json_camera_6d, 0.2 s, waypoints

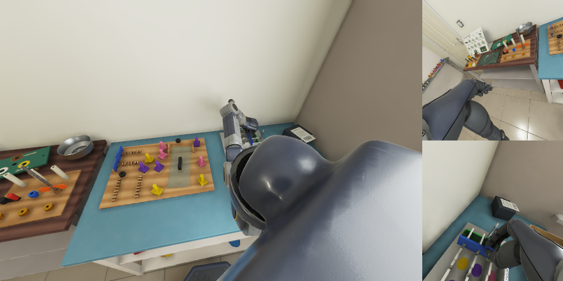R 218 -52 882, 12 55 83, 99 -16 -3, 0, tips 15 39 124, 24 54 125, 6 55 125, -11 43 56, -22 42 51. L -497 363 83, 0 72 70, 79 43 -44, 96, tips 15 12 123, 21 -106 124, 4 -106 125, -13 -107 122, -28 -104 102. Base. Head -52 44. Camera 662, 0 -72 -70
{"right": {"position": [0.218, -0.052, 0.882], "rotation": [-0.110, -0.820, 0.562, 0.987, -0.156, -0.034], "gripper": 0.000, "thumb": [0.015, 0.039, 0.124], "index": [0.024, 0.054, 0.125], "middle": [0.006, 0.055, 0.125], "ring": [-0.011, 0.043, 0.056], "little": [-0.022, 0.042, 0.051]}, "left": {"position": [-0.497, 0.363, 0.083], "rotation": [0.618, -0.547, 0.564, 0.786, 0.429, -0.445], "gripper": 0.096, "thumb": [0.015, 0.012, 0.123], "index": [0.021, -0.106, 0.124], "middle": [0.004, -0.106, 0.125], "ring": [-0.013, -0.107, 0.122], "little": [-0.028, -0.104, 0.102]}, "base": [0.000, 0.000, 0.000], "head": [-0.906, 0.769]}

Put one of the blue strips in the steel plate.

{"right": {"position": [0.219, -0.045, 0.888], "rotation": [-0.110, -0.820, 0.562, 0.987, -0.156, -0.034], "gripper": 0.000, "thumb": [0.016, 0.054, 0.118], "index": [0.022, 0.047, 0.122], "middle": [0.005, 0.047, 0.122], "ring": [-0.010, 0.043, 0.056], "little": [-0.021, 0.042, 0.051]}, "left": {"position": [-0.497, 0.363, 0.082], "rotation": [0.618, -0.547, 0.564, 0.786, 0.430, -0.444], "gripper": 0.096, "thumb": [0.015, 0.012, 0.123], "index": [0.021, -0.106, 0.124], "middle": [0.004, -0.106, 0.125], "ring": [-0.013, -0.107, 0.122], "little": [-0.028, -0.104, 0.102]}, "base": [0.000, 0.000, 0.000], "head": [-0.905, 0.769]}
